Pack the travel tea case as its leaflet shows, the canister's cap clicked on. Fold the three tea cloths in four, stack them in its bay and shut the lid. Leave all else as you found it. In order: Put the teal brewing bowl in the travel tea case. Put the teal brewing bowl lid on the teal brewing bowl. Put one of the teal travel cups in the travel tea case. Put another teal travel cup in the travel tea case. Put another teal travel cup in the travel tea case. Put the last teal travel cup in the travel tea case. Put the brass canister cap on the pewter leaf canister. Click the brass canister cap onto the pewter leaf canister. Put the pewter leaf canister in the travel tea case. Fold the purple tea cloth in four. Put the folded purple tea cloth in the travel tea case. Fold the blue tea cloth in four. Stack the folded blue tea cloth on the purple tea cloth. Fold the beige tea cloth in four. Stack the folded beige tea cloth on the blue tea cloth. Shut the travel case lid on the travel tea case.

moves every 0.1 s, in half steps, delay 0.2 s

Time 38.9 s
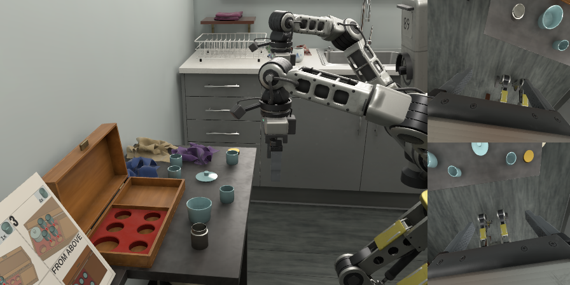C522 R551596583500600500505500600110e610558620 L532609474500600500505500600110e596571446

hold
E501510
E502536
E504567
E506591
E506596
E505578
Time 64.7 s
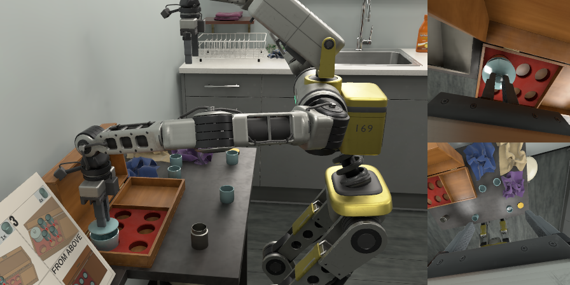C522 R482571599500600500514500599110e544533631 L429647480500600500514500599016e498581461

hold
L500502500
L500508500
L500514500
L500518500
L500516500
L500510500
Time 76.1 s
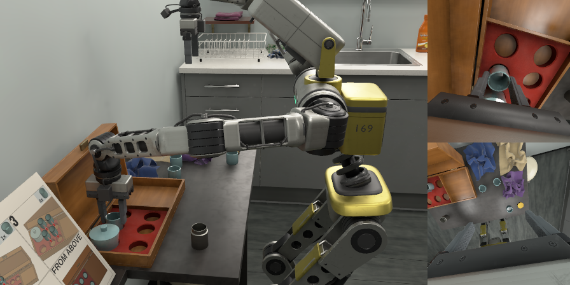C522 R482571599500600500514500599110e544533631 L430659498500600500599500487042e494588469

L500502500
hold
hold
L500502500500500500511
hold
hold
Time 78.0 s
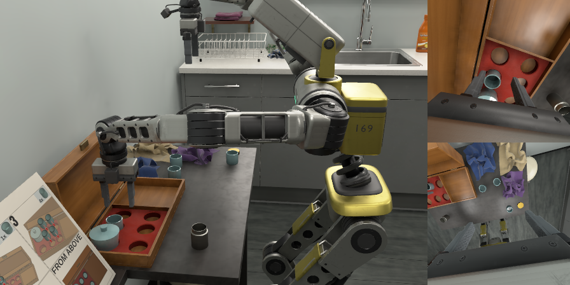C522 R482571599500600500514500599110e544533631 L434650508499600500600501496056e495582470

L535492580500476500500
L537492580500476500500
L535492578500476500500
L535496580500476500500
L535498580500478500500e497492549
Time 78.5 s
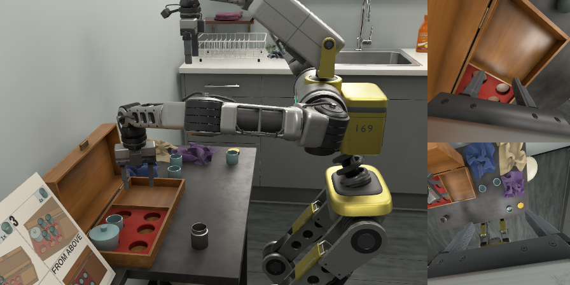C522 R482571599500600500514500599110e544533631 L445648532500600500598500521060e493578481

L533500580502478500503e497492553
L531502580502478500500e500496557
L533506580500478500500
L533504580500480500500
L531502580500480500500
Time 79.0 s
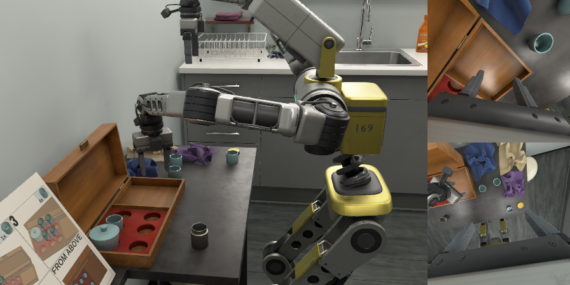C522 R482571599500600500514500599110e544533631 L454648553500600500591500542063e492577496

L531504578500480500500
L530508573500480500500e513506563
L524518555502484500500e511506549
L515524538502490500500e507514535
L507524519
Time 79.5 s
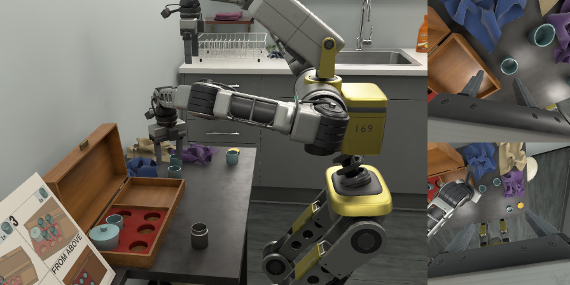C522 R482571599500600500513500599110e544533631 L463649574500600499581500558063e495579513

L501520506
hold
L500504498
hold
L500500500
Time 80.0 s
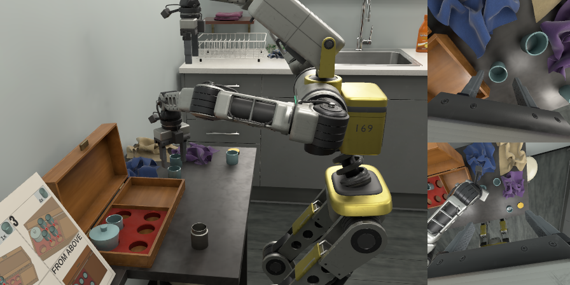C522 R482571599500600500514500599110e544533631 L464654578500600500580500560063e495582515

hold
L500506500
L500516500500500500497
L500528500
L500534500
L502530500
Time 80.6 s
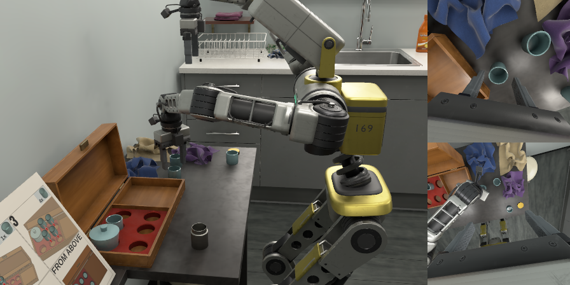C522 R482571599500600500514500599110e544533631 L464656578500600500580500560060e495583515

L502522500
hold
hold
hold
L498500498500500500495
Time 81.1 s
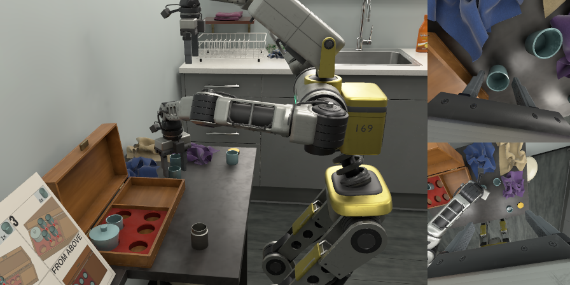C522 R482571599500600500514500599110e544533631 L464662578500600500580500560060e495587516

hold
L500500500
L502500500500500500495
hold
L498500500500500500495
hold
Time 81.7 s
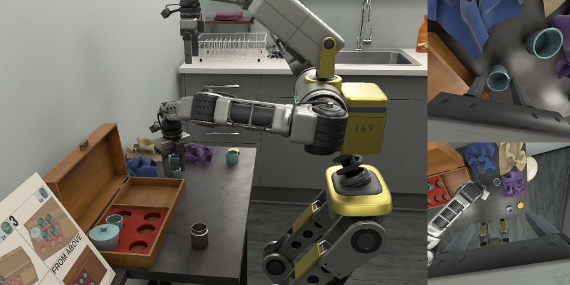C522 R482571599500600500514500599110e544533631 L464662577500600500580500560050e495587515

L500500502500500500495
hold
L500500500500500500495
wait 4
L500492500
L500480500
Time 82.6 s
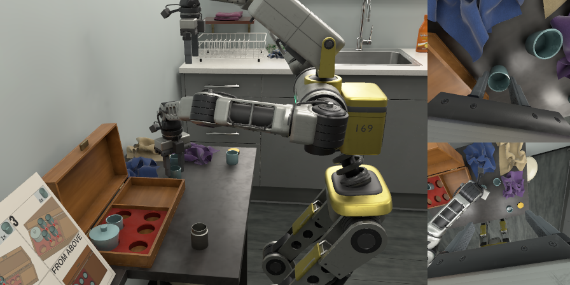C522 R482571599500600500514500599110e544533631 L464662578500600500580500560042e495587516

L500462500
L500450498
L494450487500504500500e500464486
L488458471500510500500
L479474450500518500500
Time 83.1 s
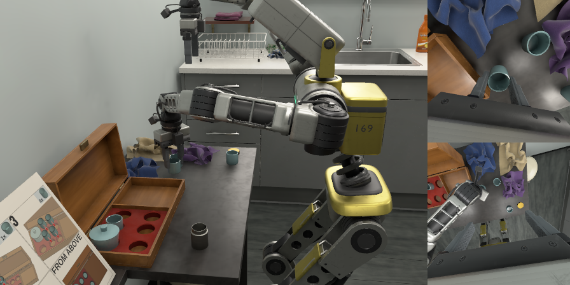C522 R482571599500600500514500599110e544533631 L464654577500600500580500560042e495583514

L471488433500524500500
L465494424500526500500
L465496422500526500500
L465498420498528500500e496496442
L465500420498528500500e498496446
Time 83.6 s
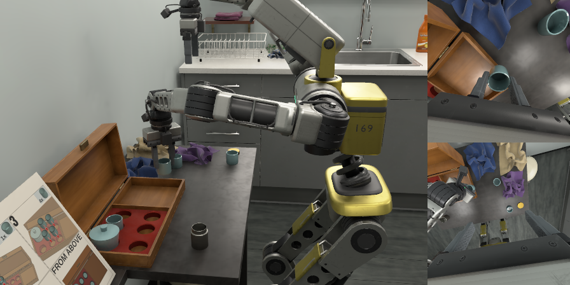C522 R482571599500600500514500599110e544533631 L456648559500600501591500541042e492578498

L463498422500528500500e499498450
L461500423500530500500
L459500423500530500500
L461500423498530500500
L461498423498530500500
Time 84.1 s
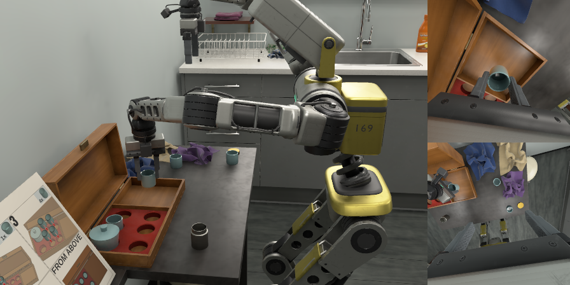C522 R482571599500600500514500599110e544533631 L447648540500600500599500517042e492578487

L461500425500528500500
L462504431500526500500e503506477
L465510440500522500500
L474516457500514500500
L482522474500506500500
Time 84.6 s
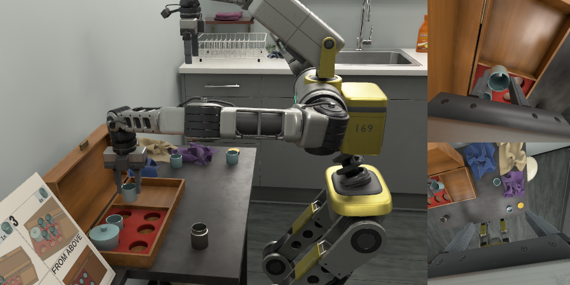C522 R482571599500600500514500599110e544533631 L436649520500600500600500491042e493581477

L486518488
L493514495
L498508498
hold
hold
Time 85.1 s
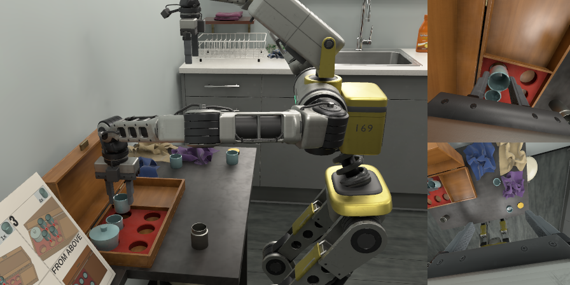C522 R482571599500600500514500599110e544533631 L432653514500600500599500487042e493585477

L500498500
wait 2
L500504498
L500510498
L500516498
L500520498500502500500
L500522500
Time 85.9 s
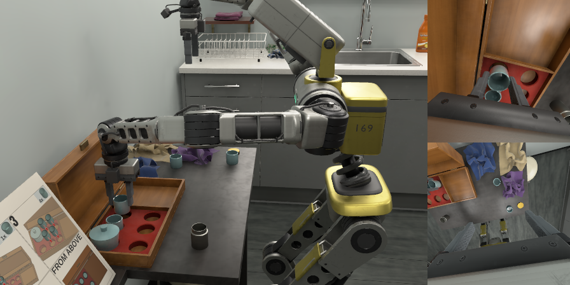C522 R482571599500600500514500599110e544533631 L432654514500600500599500487042e493586477

L500522500
L500518500
L500512500
L500506500
hold
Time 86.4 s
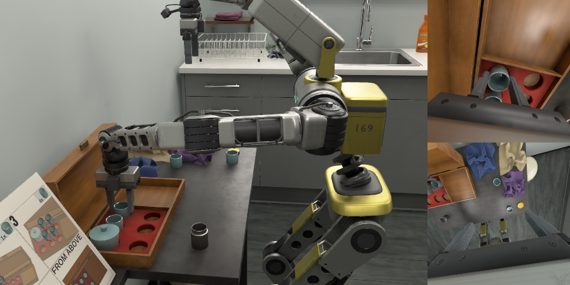C522 R482571599500600500514500599110e544533631 L432660514500600500599500486042e492589477

L500500500
hold
L500500500500500500511
hold
hold
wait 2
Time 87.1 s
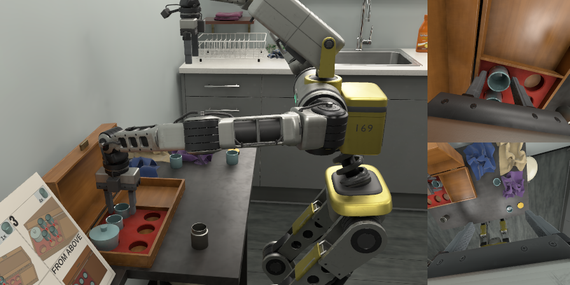C522 R482571599500600500514500599110e544533631 L432661514500600500599500486053e492589477

hold
L500492500
L500482500
L501466504500498500500
L503458510500498500503e502470502
L510460527502494500500e503474504
L519470548506490499500e501478508
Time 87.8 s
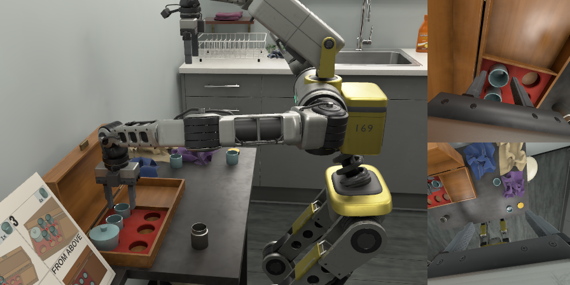C522 R482571599500600500514500599110e544533631 L432655514500600500599500487055e492587477

L527482565508488499500e500484512
L531490576508486501500
L532492582508484501500
L531492580508484499504
L529492581508484499500
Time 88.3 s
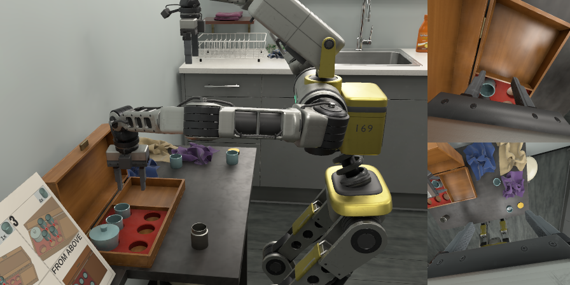C522 R482571599500600500514500599110e544533631 L439649530499600506600501497056e492582479

L531494580508484501500
L531496580508486501500e499492535
L529494581510486501500e499492536
L527496581508484501500e500496542
L527498581508484501503e502498542
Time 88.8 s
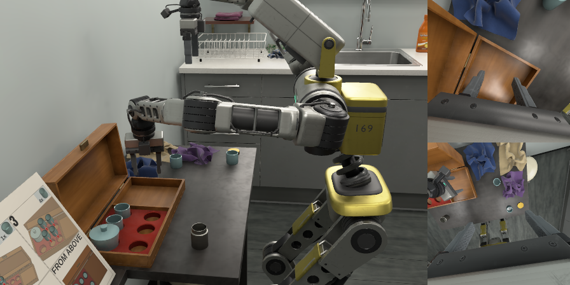C522 R482571599500600500514500599110e544533631 L447647552498599513599501512060e492581488

L526500583508484503500e503498548
L526502583508484503500e505500550
L524502584508484503500e505506554
L523502582508484503500e509504551
L525504581508484503500e510504559
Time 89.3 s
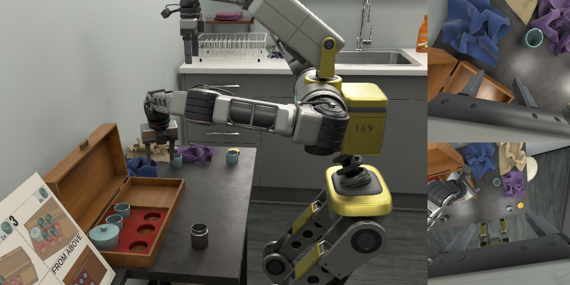C522 R482571599500600500514500599110e544533631 L455647577493598521596501529063e493580503

L523504582508484503500e514506561
L523504582508484501500e518510560
L523506576508486501500e520510558
L518514558506490503500
L511524537505492503500
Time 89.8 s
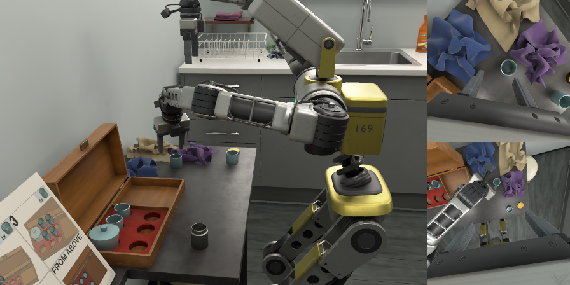C522 R482571599500600500514500599110e544533631 L461648597488596526591500542063e496582517

L504524518
L501520506
hold
L500504500
hold
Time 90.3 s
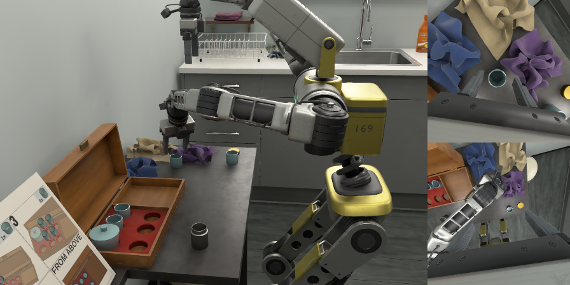C522 R482571599500600500514500599110e544533631 L463654604486595528589500546063e498585524

hold
L500508500
L500516500500500500497
L500526500
L500532500
L500532498
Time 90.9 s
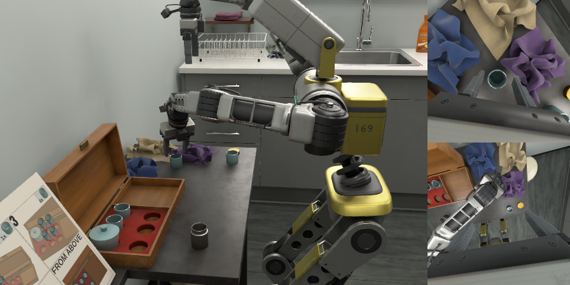C522 R482571599500600500514500599110e544533631 L463656604486595528589500546060e498587524

L502524498
L500510500
hold
L500500500
L500500500500500500495
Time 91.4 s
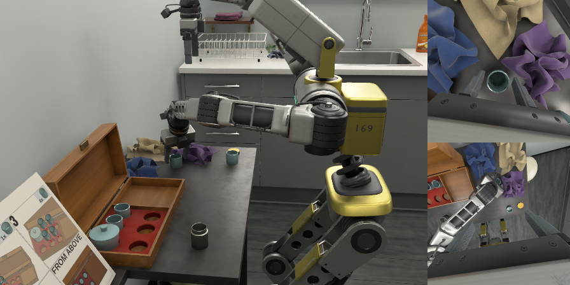C522 R482571599500600500514500599110e544533631 L463662604486595528589500546060e499591525

hold
L500500500500500500495
hold
L500500500500500500495
hold
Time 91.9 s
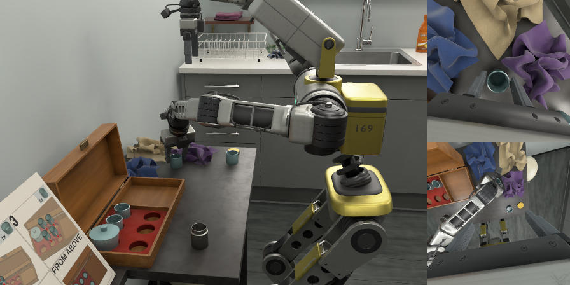C522 R482571599500600500514500599110e544533631 L463662604486595528589500546052e499591525

L500500500500500500495
hold
L500500500500500500495
hold
L500500500500500500495
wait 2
L500490500
L500480500
L500462500
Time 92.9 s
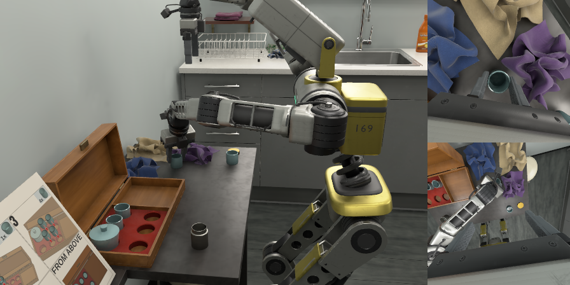C522 R482571599500600500514500599110e544533631 L463662604486595528589500546043e499591525

L499450496
L498448484500504500500e493462479
L498458468500508498500e487466465
L494476442500512498500e480472440
L493490422500516500500
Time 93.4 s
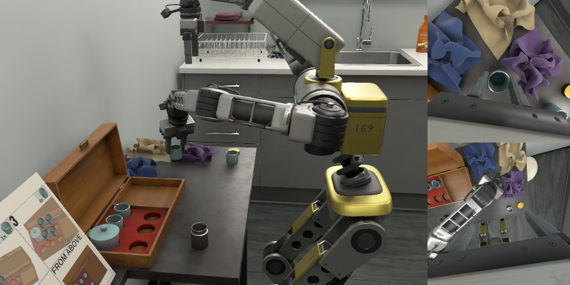C522 R482571599500600500514500599110e544533631 L463651602486595528590500544043e497583520

L492496412500518500500
L494496412500518498500
L492498412500518500500e490494415
L492498412500518500500e497492418
L492498412498518500500e501496421
